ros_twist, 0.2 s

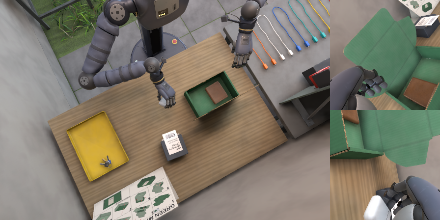R 473 -208 131, 31 -41 -86, 84 54 5, 41, tips 15 18 124, 21 74 126, 4 74 125, -12 67 121, -27 70 109. L 465 185 223, 16 -9 -98, -85 50 -18, 68, tips 15 -5 124, 21 -88 125, 4 -88 125, -12 -88 122, -28 -89 109. Base. Camera 658 -304 1174, -14 7 -99, 48 88 0

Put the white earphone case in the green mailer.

right_twist: {linear: {x: 0.053, y: 0.269, z: 0.009}, angular: {x: -0.01, y: 0.01, z: 0.30}}
right_gripper: {position: 0.026}
right_thumb: {thumb_x: 0.000, thumb_y: 0.000, thumb_z: 0.000}
right_index: {index_x: 0.000, index_y: 0.000, index_z: 0.000}
right_middle: {middle_x: 0.000, middle_y: 0.000, middle_z: 0.000}
right_ring: {ring_x: 0.000, ring_y: 0.000, ring_z: 0.000}
right_little: {little_x: 0.000, little_y: 0.000, little_z: 0.000}
left_twist: {linear: {x: 0.000, y: 0.000, z: 0.000}, angular: {x: 0.00, y: 0.00, z: 0.00}}
left_gripper: {position: 0.067}
left_thumb: {thumb_x: 0.000, thumb_y: 0.000, thumb_z: 0.000}
left_index: {index_x: 0.000, index_y: 0.000, index_z: 0.000}
left_middle: {middle_x: 0.000, middle_y: 0.000, middle_z: 0.000}
left_ring: {ring_x: 0.000, ring_y: 0.000, ring_z: 0.000}
left_little: {little_x: 0.000, little_y: 0.000, little_z: 0.000}
cmd_vel: {linear: {x: 0.000, y: 0.000}, angular: {z: 0.00}}
